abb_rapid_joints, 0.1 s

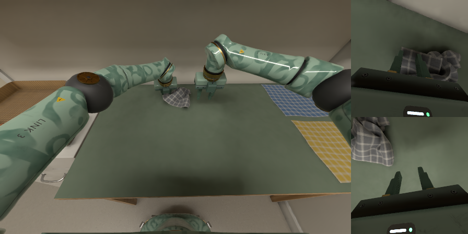R joints 102 27 -88 84 -131 103 24, 611 -132 900, 17 1 -98, 2 -100 -1, 42. L joints 101 -3 -112 37 -113 67 -145, 739 54 824, 44 4 -90, 11 -99 1, 31. Torso joints 224. Base. Head 0 50. Camera 194 0 1253, 64 0 -77, 0 -100 0
T_ROB_R: MoveAbsJ [102.2,27.4,-87.9,84.3,-131.3,103.1,23.7], vmax, fine, tool0;
T_ROB_R: g_MoveTo 41.8;
T_ROB_L: MoveAbsJ [100.9,-3.2,-112.4,37.1,-113.1,67.5,-144.6], vmax, fine, tool0;
T_ROB_L: g_MoveTo 31.3;
Set_torso [224.5];
Set_base [0.0,0.0,0.0];
Set_head [0.0,50.1];

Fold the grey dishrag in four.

T_ROB_L: MoveAbsJ [100.2,-3.8,-112.4,35.9,-113.1,67.1,-145.0], vmax, fine, tool0;
Set_base [0.0,0.1,0.0];
